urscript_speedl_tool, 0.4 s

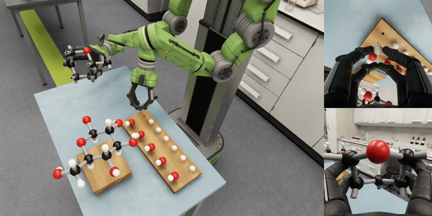R -258 522 670, -40 -15 -90, -89 -18 42, 93, tips 18 -57 146, 18 53 146, -18 53 146, -18 -51 146. L -31 624 590, -10 95 -31, 96 2 -27, 15, tips 18 15 146, 18 -15 146, -18 -6 143, -18 6 143. Base. Camera 716, 6 73 68, 100 -8 0

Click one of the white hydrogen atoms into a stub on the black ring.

speedl(in_tool([0.017, -0.044, -0.004, 0.42, 0.34, 0.43]), a=5) # right
rq_move(96) # right
set_thumb([0.000, 0.000, 0.000]) # right
set_index([0.000, 0.000, 0.000]) # right
set_middle([0.000, 0.000, 0.000]) # right
set_ring([0.000, 0.000, 0.000]) # right
speedl(in_tool([-0.118, -0.168, -0.114, 0.07, 0.81, -0.17]), a=5) # left
rq_move(255) # left
set_thumb([0.000, 0.000, 0.000]) # left
set_index([0.000, 0.000, 0.000]) # left
set_middle([0.000, 0.000, 0.000]) # left
set_ring([0.000, 0.000, 0.000]) # left
set_base([0.000, 0.000, 0.000])
